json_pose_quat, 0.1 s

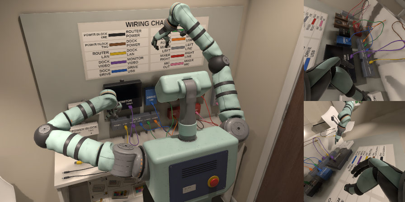R 525 -80 620, 45 -30 -84, 28 94 -19, 31, tips 13 17 105, 17 61 105, 4 61 105. L 499 197 290, 41 29 -86, -58 81 -1, 58, tips 13 9 103, 13 -86 105, 5 -37 62. Base. Camera -511 346 921, 82 -30 -48, -34 -94 1
{"right": {"position": [0.525, -0.080, 0.620], "rotation": [0.251, 0.111, 0.953, -0.127], "gripper": 0.031, "thumb": [0.013, 0.017, 0.105], "index": [0.017, 0.061, 0.105], "middle": [0.004, 0.061, 0.105]}, "left": {"position": [0.499, 0.197, 0.290], "rotation": [0.250, -0.296, 0.919, 0.076], "gripper": 0.058, "thumb": [0.013, 0.009, 0.103], "index": [0.013, -0.086, 0.105], "middle": [0.005, -0.037, 0.062]}, "base": [0.000, 0.000, 0.000]}

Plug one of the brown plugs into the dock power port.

{"right": {"position": [0.525, -0.081, 0.620], "thumb": [0.013, 0.017, 0.104], "index": [0.018, 0.061, 0.106]}, "left": {"position": [0.498, 0.214, 0.260], "rotation": [0.236, -0.326, 0.912, 0.081], "gripper": 0.040, "thumb": [0.013, -0.005, 0.096], "index": [0.013, -0.075, 0.098], "middle": [0.005, -0.036, 0.062]}}
